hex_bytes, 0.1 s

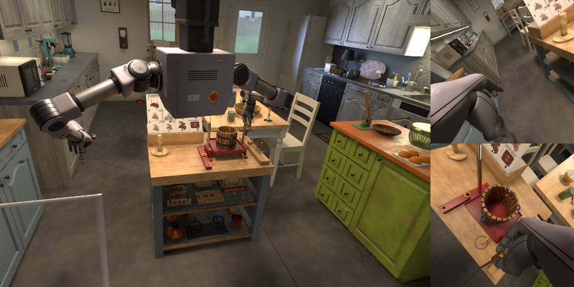R 275 630 1633, 28 83 -49, -41 56 72, 8, tips 15 34 124, 21 56 126, 5 57 125, -12 42 56, -28 40 51. L -648 702 1192, 0 100 0, 43 0 -90, 96, tips 15 12 123, 26 -105 124, 5 -106 125, -16 -106 122, -40 -102 103. Base. Camera 1653, 3 43 90, 100 -7 0

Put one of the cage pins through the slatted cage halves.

86C82D7907C077B607FFF800800800800800800800800800800800800800800800800800800800800800000800800800800800800800800800800800800800800800800800800
